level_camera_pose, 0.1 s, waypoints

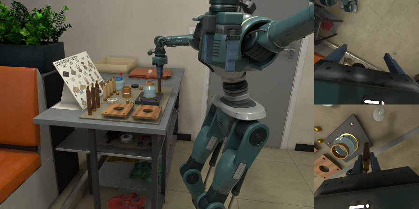R 23 380 1574, 1 100 -1, 49 0 87, 21. L 158 122 663, 0 100 0, 24 0 -97, 110. Base. Camera 534, 1 34 94, 100 -2 0
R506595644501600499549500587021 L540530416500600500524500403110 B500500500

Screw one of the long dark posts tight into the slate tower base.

R505595644500600499585500553000 L539530416500600500524500403110 B500500499
